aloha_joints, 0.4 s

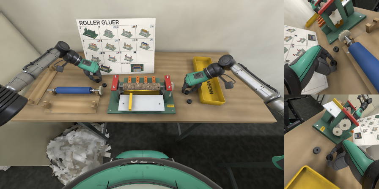R joints 39 51 -39 83 94 -77 -78, 474 -256 797, 1 1 -100, 0 100 1, 12, tips 15 28 124, 15 66 125, 7 45 63, -10 43 56, -22 42 51. L joints 62 38 -55 49 100 -81 -92, 562 280 798, 0 0 -100, 0 100 0, 12, tips 15 -28 125, 15 -66 126, 6 -45 62, -10 -43 56, -22 -42 51. Torso joints 259. Base. Head 0 50. Camera 122 0 1299, 55 0 -83, 0 -100 0
[1.083, 0.667, -0.959, 0.854, 1.740, -1.407, -1.598, 0.13, 0.015, -0.028, 0.125, 0.015, -0.066, 0.126, 0.006, -0.045, 0.062, -0.010, -0.043, 0.056, -0.022, -0.042, 0.051, 0.679, 0.891, -0.675, 1.456, 1.648, -1.339, -1.355, 0.13, 0.015, 0.028, 0.124, 0.015, 0.066, 0.125, 0.007, 0.045, 0.063, -0.010, 0.043, 0.056, -0.022, 0.042, 0.051, 0.259, 0.000, 0.000, 0.000, 0.002, 0.878]

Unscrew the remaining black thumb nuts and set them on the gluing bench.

[1.091, 0.699, -0.951, 0.920, 1.743, -1.423, -1.551, 0.22, 0.015, -0.022, 0.125, 0.015, -0.073, 0.126, 0.006, -0.044, 0.067, -0.010, -0.042, 0.060, -0.021, -0.040, 0.054, 0.709, 0.921, -0.694, 1.489, 1.675, -1.344, -1.325, 0.21, 0.015, 0.022, 0.124, 0.015, 0.071, 0.125, 0.007, 0.044, 0.068, -0.010, 0.041, 0.060, -0.021, 0.040, 0.054, 0.258, 0.000, 0.000, 0.000, 0.003, 0.877]
